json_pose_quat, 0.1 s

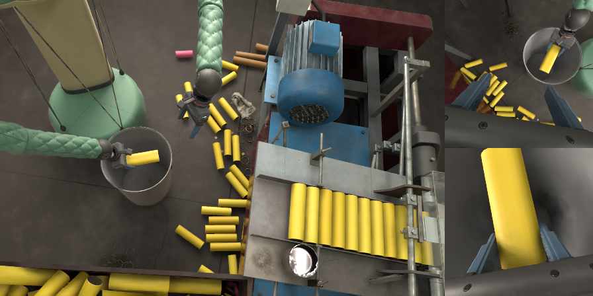R 484 108 384, 6 44 -90, 99 -12 0, 59. L 594 352 823, 19 -43 -88, -98 -13 -14, 84. Camera 1121 189 1954, -33 21 -92, 35 93 9
{"right": {"position": [0.484, 0.108, 0.384], "rotation": [0.150, -0.730, -0.644, -0.170], "gripper": 0.059}, "left": {"position": [0.594, 0.352, 0.823], "rotation": [0.098, 0.721, -0.650, 0.219], "gripper": 0.084}}

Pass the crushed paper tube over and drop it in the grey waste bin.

{"right": {"position": [0.484, 0.109, 0.384], "gripper": 0.090}}
